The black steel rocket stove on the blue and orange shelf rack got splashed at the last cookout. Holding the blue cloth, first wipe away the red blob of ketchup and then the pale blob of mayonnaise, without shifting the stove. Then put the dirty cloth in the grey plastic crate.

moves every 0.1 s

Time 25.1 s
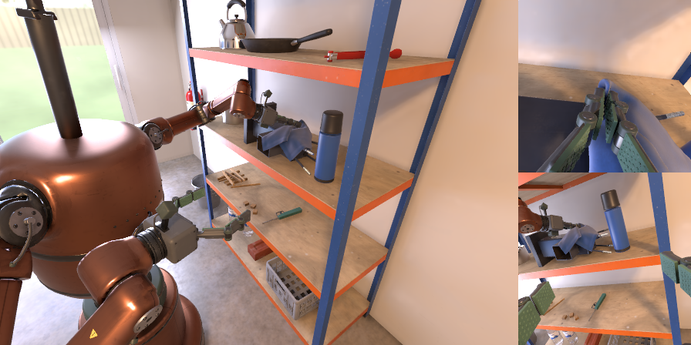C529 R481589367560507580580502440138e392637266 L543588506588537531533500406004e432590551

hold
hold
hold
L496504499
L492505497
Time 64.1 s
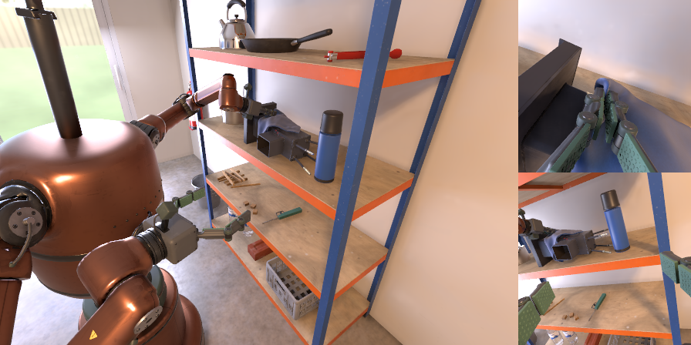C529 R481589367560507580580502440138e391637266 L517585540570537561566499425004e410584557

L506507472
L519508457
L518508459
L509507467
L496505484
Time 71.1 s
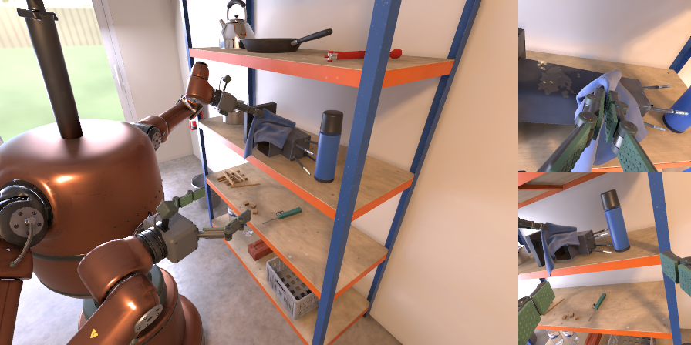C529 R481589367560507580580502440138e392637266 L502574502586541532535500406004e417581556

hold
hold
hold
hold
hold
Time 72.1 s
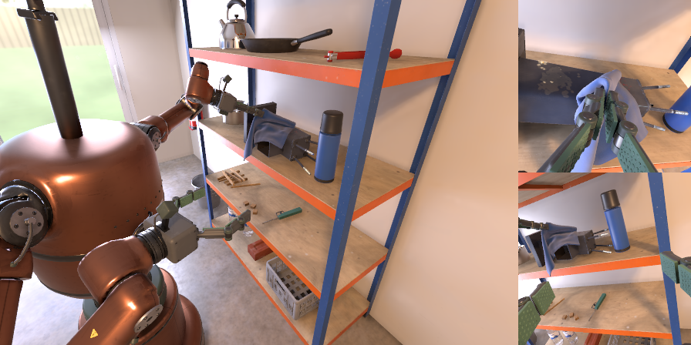C529 R481589367560507580580502440138e392637266 L502574502586541532535500406004e417581556

hold
hold
hold
hold
hold
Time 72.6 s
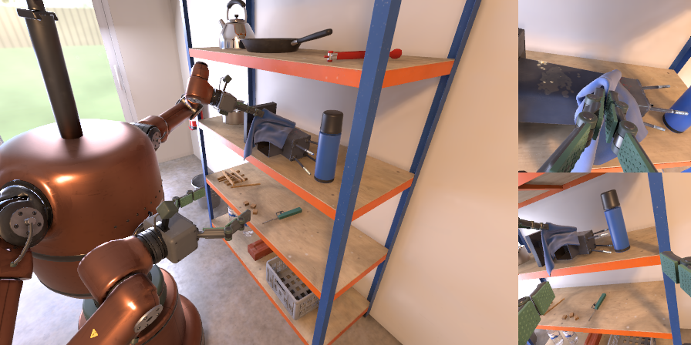C529 R481589367560507580580502440138e392637266 L502574502586541532535500406004e417581556

hold
hold
hold
hold
hold
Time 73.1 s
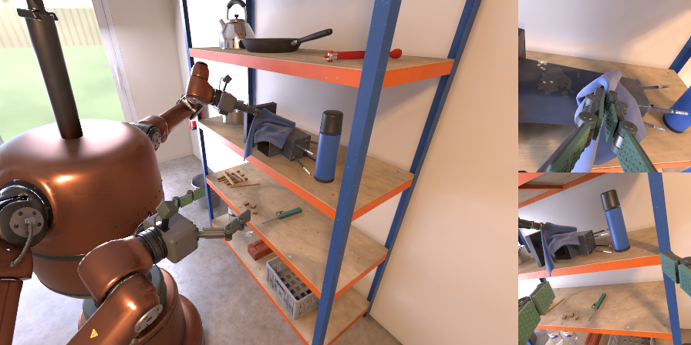C529 R481589367560507580580502440138e392637266 L502574502586541532535500406004e417581556

hold
hold
hold
hold
hold
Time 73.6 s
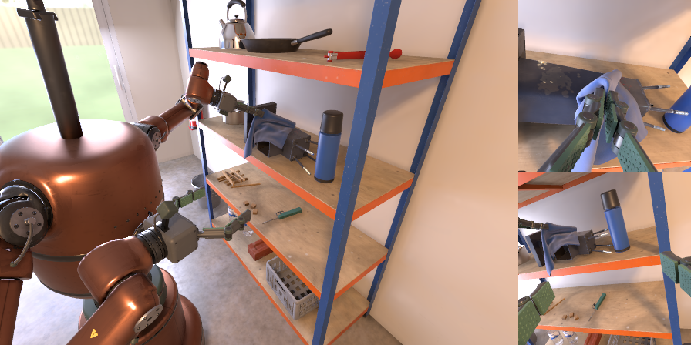C529 R481589367560507580580502440138e392637266 L502574502586541532535500406004e417581556

hold
hold
hold
hold
hold
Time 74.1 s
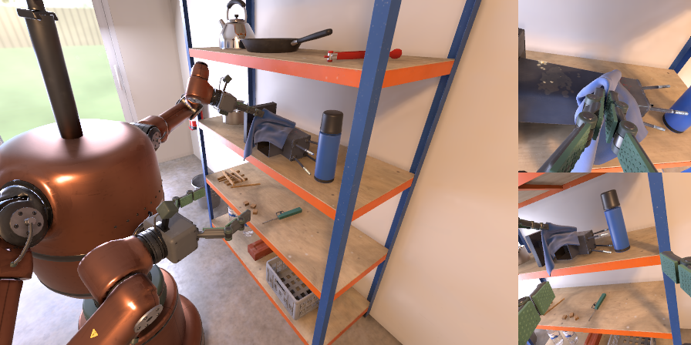C529 R481589367560507580580502440138e392637266 L502574502586541532535500406004e417581556

hold
hold
hold
hold
hold
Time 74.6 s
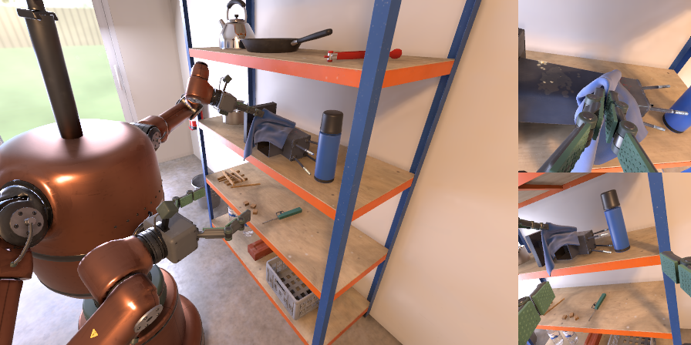C529 R481589367560507580580502440138e392637266 L502574502586541532535500406004e417581556

hold
hold
hold
hold
hold
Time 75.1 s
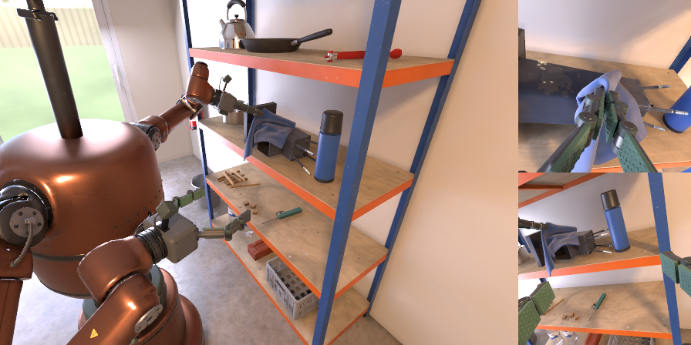C529 R481589367560507580580502440138e392637266 L502574502586541532535500406004e417581556

hold
hold
hold
hold
hold
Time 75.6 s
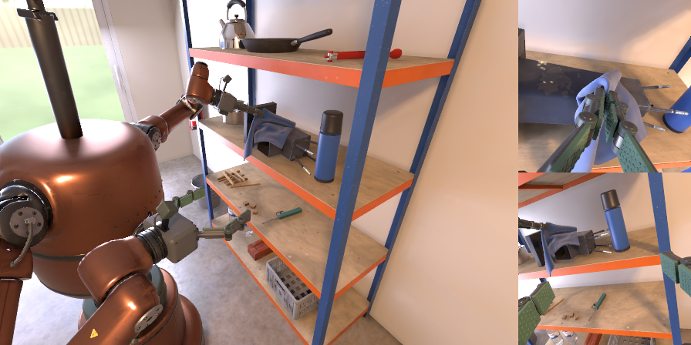C529 R481589367560507580580502440138e392637266 L502574502586541532535500406004e417581556

hold
hold
hold
hold
hold
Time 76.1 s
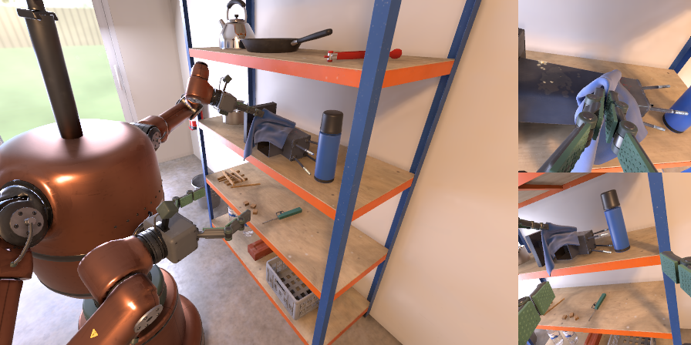C529 R481589367560507580580502440138e392637266 L502574502586541532535500406004e417581556

hold
hold
hold
hold
L504501513500496500500
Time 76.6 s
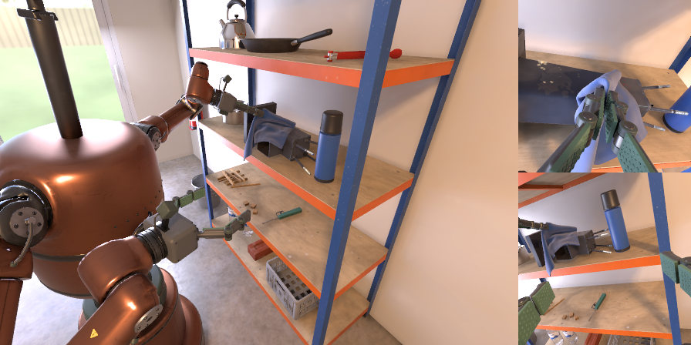C529 R481589367560507580580502440138e392637266 L502574502586541532535500406004e417581556

L510502527500492500500
L516503542500487499500
L519504550501484499500
L520504554501483499500
L520504555501482499500
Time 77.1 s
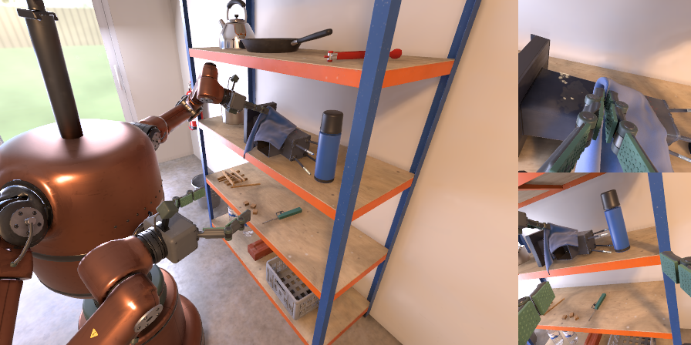C529 R481589367560507580580502440138e392637266 L508575516580540544548500412004e415584556

L520505556501482498500e497492500
L520504556501481498500e498486500
L519505551502483498500e501487499
L516507544501485499500e502488499
L513512532501490499500e502495499
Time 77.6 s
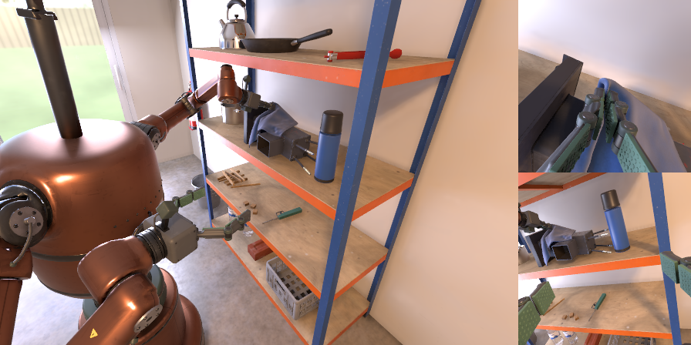C529 R481589367560507580580502439138e392637266 L517578540566538564570500428004e415580556

L509516520501494499500
L506519510
L504519505
L503514503500499500500
hold
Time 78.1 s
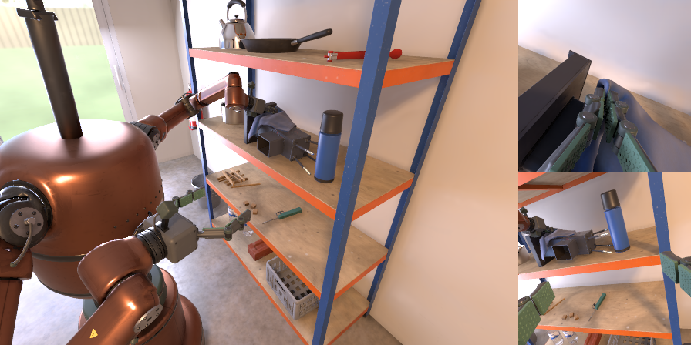C529 R481589367560507580580502440138e392637266 L520584545563537568573500432004e414581556

L500506501
hold
hold
hold
hold
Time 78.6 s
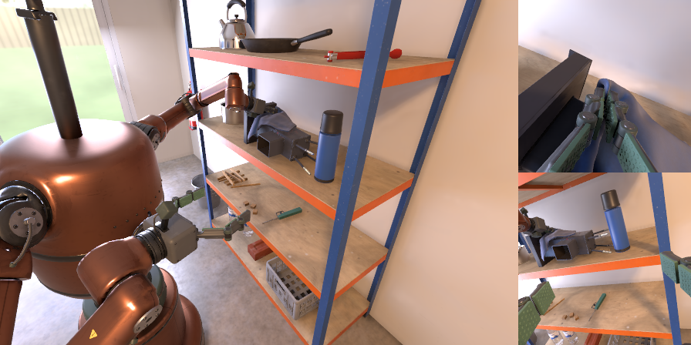C529 R481589367560507580580502440138e392637266 L520584545563536568574500432004e415581556

hold
hold
hold
L494504497
L487504492
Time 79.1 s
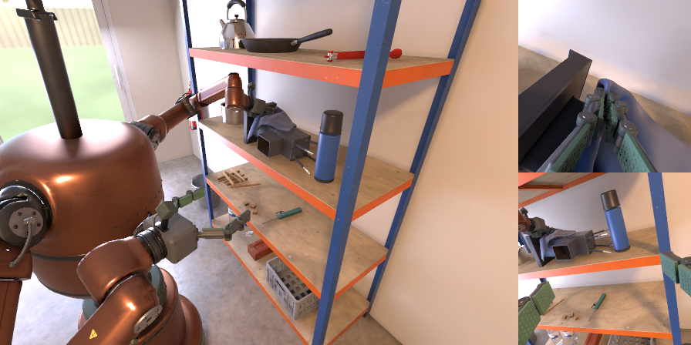C529 R481589367560507580580502440138e392637266 L520584545563536568574500432004e415581556

L482504485
L480504478e498487500
L482505473e501473498
L485505469e507465495
L494505466499501502500e512457491
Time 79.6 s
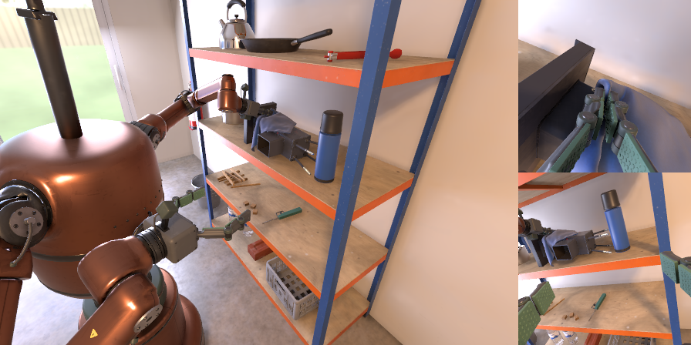C529 R481589367560507580580502440138e392637266 L513584537563536568574499432004e414576556

L503502464499503502500e515450487
L503492466499507502500e510473493
L498482467499513501500e503503499
L489477465498518501500e495530508
L483477462499522501500e492534508
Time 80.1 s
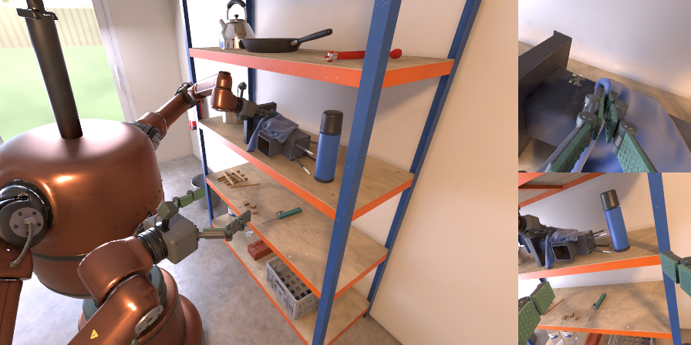C529 R481589367560507580580502440138e392637266 L512581522571538560565500424004e417569554

L479481456499523501500e494531506
L477485452500523501500
L478489457499520501500
L482493466499516501500
L490496479499510501500
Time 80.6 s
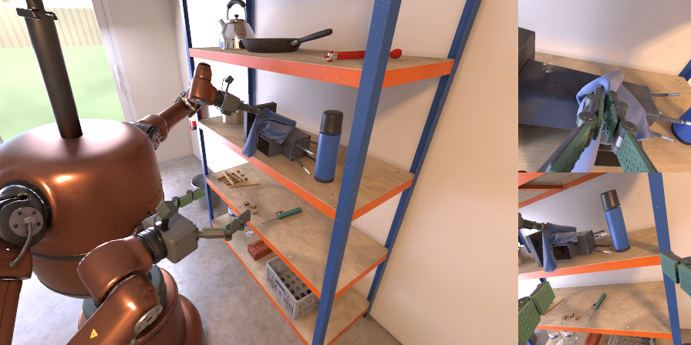C529 R481589367560507580580502440138e392637266 L503574505584540536539500408004e416579556

L496498489500506501500
hold
hold
hold
hold
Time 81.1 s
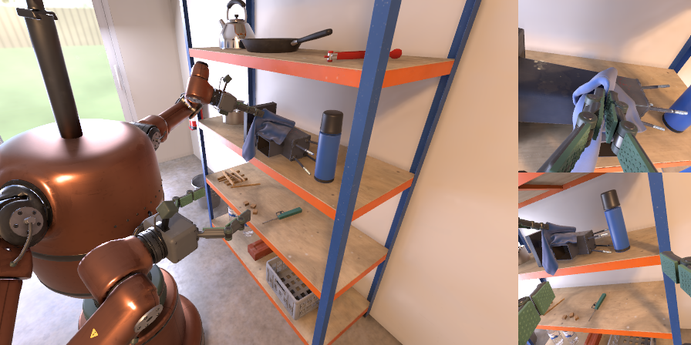C529 R481589367560507580580502440138e392637266 L502574502586541532535500406004e416580556

L499500500
hold
hold
hold
hold
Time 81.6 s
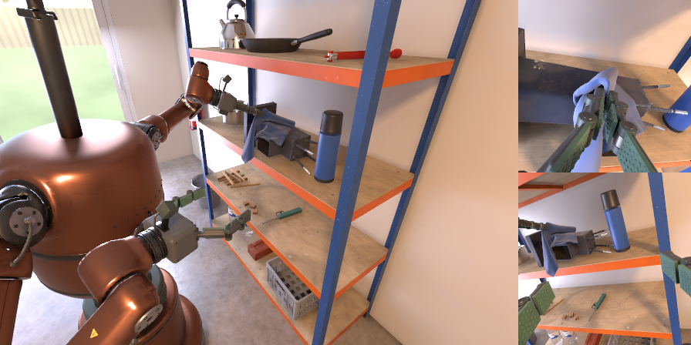C529 R481589367560507580580502440138e392637266 L502574502586541532535500406004e416580556

hold
hold
hold
hold
hold
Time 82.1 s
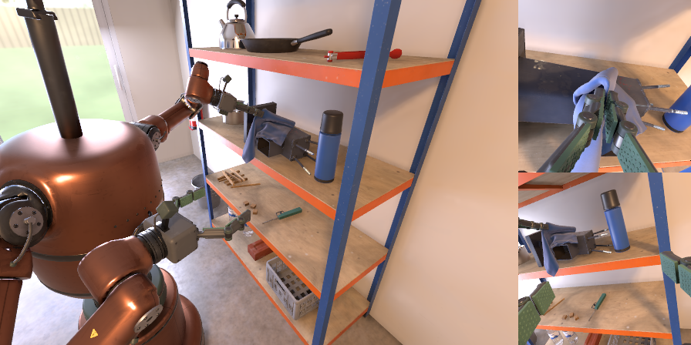C529 R481589367560507580580502440138e392637266 L502574502586541532535500406004e416580556

hold
hold
hold
hold
hold
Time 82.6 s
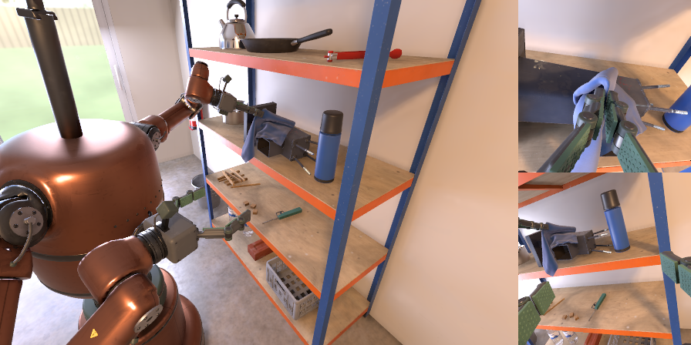C529 R481589367560507580580502440138e392637266 L502574502586541532535500406004e416580556

hold
hold
hold
hold
hold
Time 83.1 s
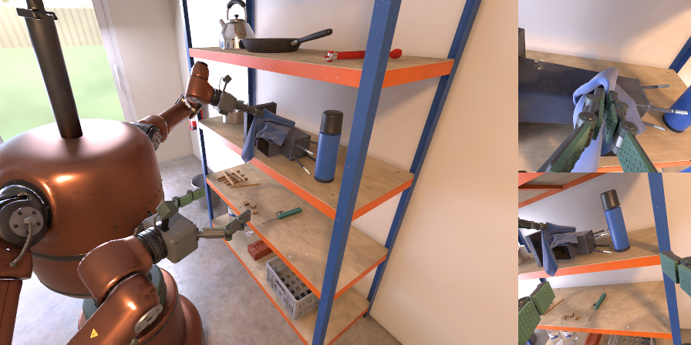C529 R481589367560507580580502440138e392637266 L502574502586541532535500406004e416580556

hold
hold
hold
hold
hold
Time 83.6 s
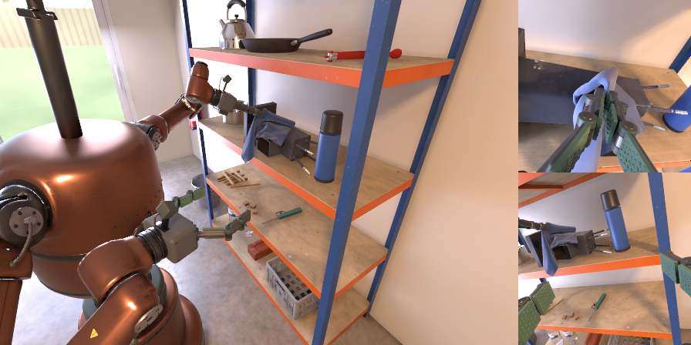C529 R481589367560507580580502440138e392637266 L502574502586541532535500406004e416580556

hold
hold
hold
hold
hold
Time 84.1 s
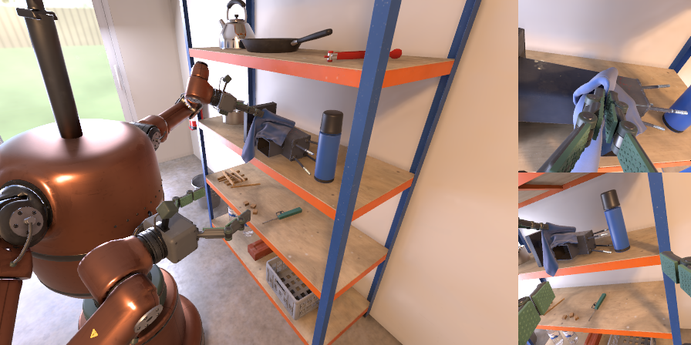C529 R481589367560507580580502440138e392637266 L502574502586541532535500406004e416580556

hold
hold
hold
hold
hold
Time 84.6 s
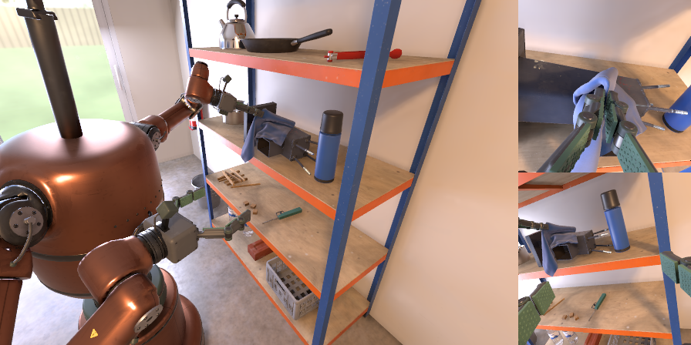C529 R481589367560507580580502440138e392637266 L502574502586541532535500406004e416580556

hold
hold
hold
hold
hold
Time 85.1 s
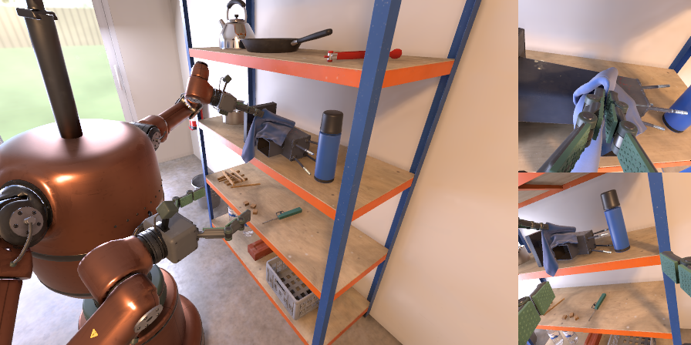C529 R481589367560507580580502440138e392637266 L502574502586541532535500406004e416580556

hold
hold
hold
hold
hold
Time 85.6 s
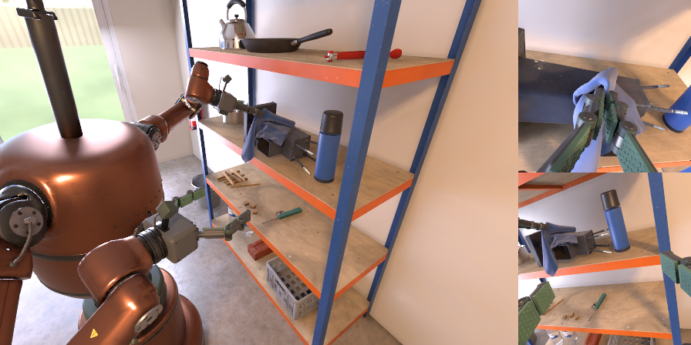C529 R481589367560507580580502440138e392637266 L502574502586541532535500406004e416580556

hold
hold
hold
hold
hold
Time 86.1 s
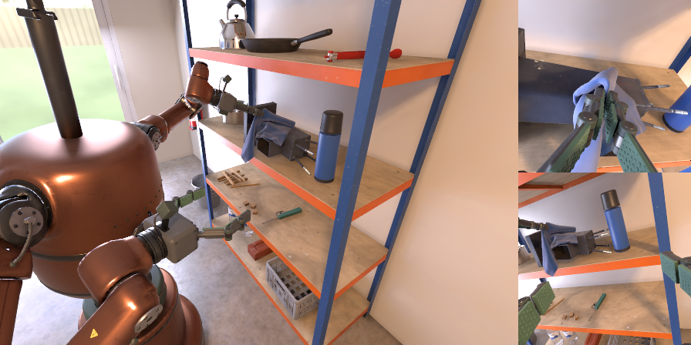C529 R481589367560507580580502440138e392637266 L502574502586541532535500406004e416580556

hold
hold
hold
hold
hold
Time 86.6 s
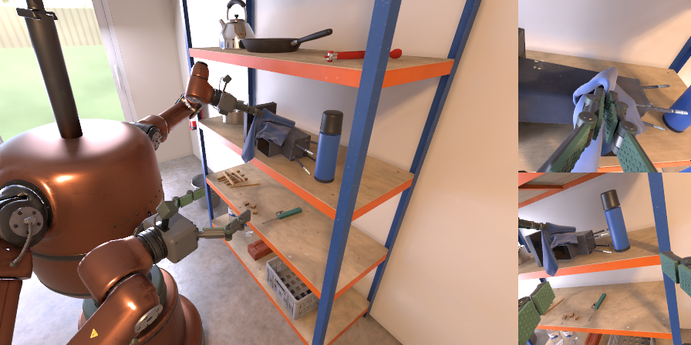C529 R481589367560507580580502440138e392637266 L502574502586541532535500406004e416580556

hold
hold
hold
hold
hold
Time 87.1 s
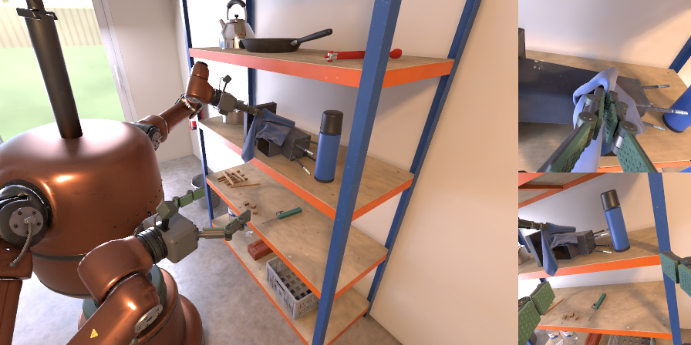C529 R481589367560507580580502440138e392637266 L502574502586541532535500406004e416580556

hold
hold
hold
hold
hold
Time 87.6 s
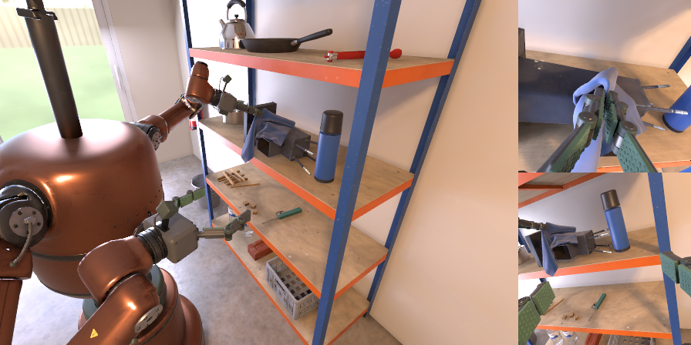C529 R481589367560507580580502440138e392637266 L502574502586541532535500406004e416580556

hold
hold
hold
hold
hold
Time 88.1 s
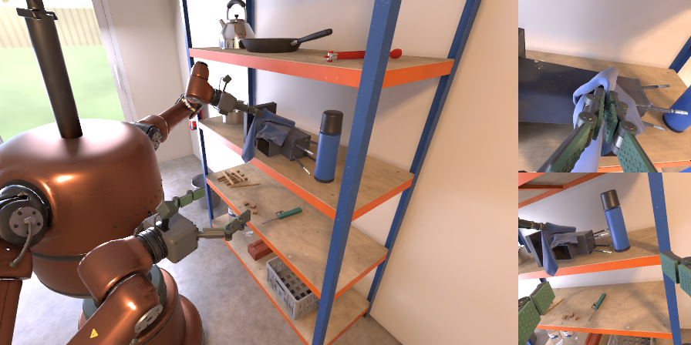C529 R481589367560507580580502440138e392637266 L502574502586541532535500406004e416580556

hold
hold
hold
L493502495497504502500
L486506489494507505500
